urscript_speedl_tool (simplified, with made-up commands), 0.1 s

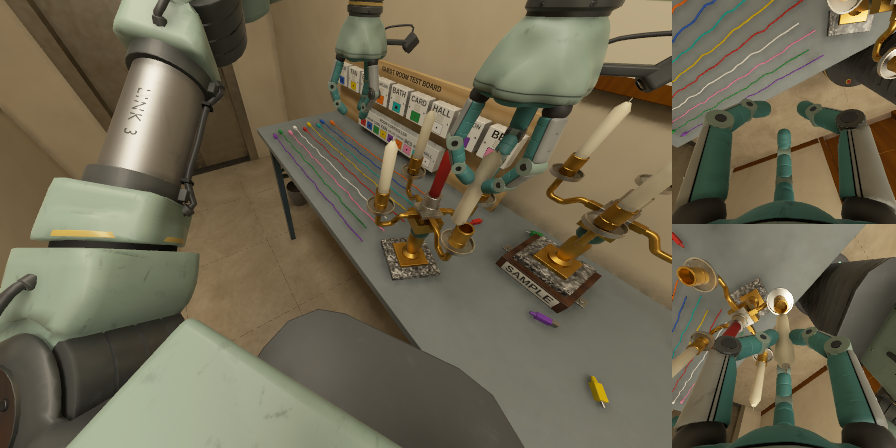R 185 167 236, 1 100 -5, -76 -3 -65, 14, tips 0 -16 146, 13 8 146, -13 7 146. L 44 187 520, -3 100 -1, 50 1 -86, 36, tips 0 26 147, 22 -13 146, -22 -13 147. Base. Camera 498, 0 73 68, 100 0 0

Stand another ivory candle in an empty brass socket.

right: speedl(in_tool([0.030, -0.016, 0.030, 0.00, 0.00, 0.00]), a=5)
right: rq_move(254)
right: set_thumb([0.000, 0.000, 0.000])
right: set_index([0.000, 0.000, 0.000])
right: set_middle([0.000, 0.000, 0.000])
left: speedl(in_tool([0.000, 0.000, 0.000, 0.00, 0.00, 0.00]), a=5)
left: rq_move(191)
left: set_thumb([0.000, 0.000, 0.000])
left: set_index([0.000, 0.000, 0.000])
left: set_middle([0.000, 0.000, 0.000])
set_base([0.000, 0.000, 0.00])
